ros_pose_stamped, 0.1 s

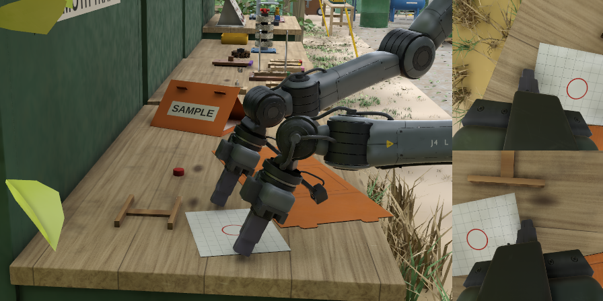R 677 11 21, 42 6 -91, 15 -99 0, 0. L 643 238 22, 42 6 -90, 15 -99 0, 0. Base. Camera 724 1222 489, -5 -96 -29, -100 4 2
right_pose: {position: {x: 0.6766, y: 0.0113, z: 0.0211}, orientation: {x: -0.974, y: -0.072, z: -0.215, w: 0.015}}
right_gripper: {position: 0.0000}
left_pose: {position: {x: 0.6426, y: 0.2378, z: 0.0219}, orientation: {x: -0.973, y: -0.072, z: -0.218, w: 0.017}}
left_gripper: {position: 0.0000}
base: {forward: 0.0000, left: 0.0000, turn_left: 0.000}

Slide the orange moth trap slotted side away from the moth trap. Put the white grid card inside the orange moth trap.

right_pose: {position: {x: 0.6766, y: 0.0113, z: 0.0161}, orientation: {x: -0.974, y: -0.073, z: -0.215, w: 0.015}}
right_gripper: {position: 0.0001}
left_pose: {position: {x: 0.6426, y: 0.2378, z: 0.0159}, orientation: {x: -0.973, y: -0.073, z: -0.218, w: 0.017}}
left_gripper: {position: 0.0004}
base: {forward: 0.0001, left: 0.0000, turn_left: 0.000}
